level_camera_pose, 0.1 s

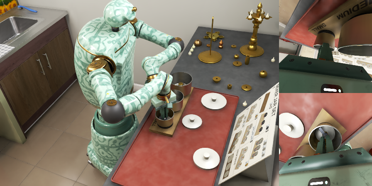R 34 983 1012, -1 100 0, -89 -1 -46, 6. L 21 961 1059, 18 72 -67, 96 0 27, 0. Base. Camera 1061, -6 63 77, 100 9 0
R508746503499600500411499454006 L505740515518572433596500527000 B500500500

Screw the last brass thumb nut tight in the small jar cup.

R509747503499600500404499472000 L505741514518572433596500527000
